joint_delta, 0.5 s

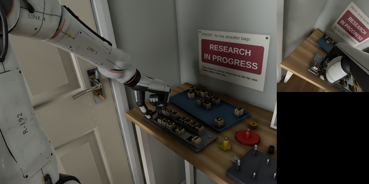R joints -3 -1 128 -55 35 64, 565 -38 35, -1 0 -100, 83 -56 -1, 6, tips 21 47 176, 22 85 177, 9 64 89, -14 61 80, -31 60 72. Torso joints 421. Camera -93 -308 494, 80 39 -45, 36 -92 -15

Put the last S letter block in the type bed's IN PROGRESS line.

R500500500500499500502t500499500i500502500m500500500r500500500l501500500
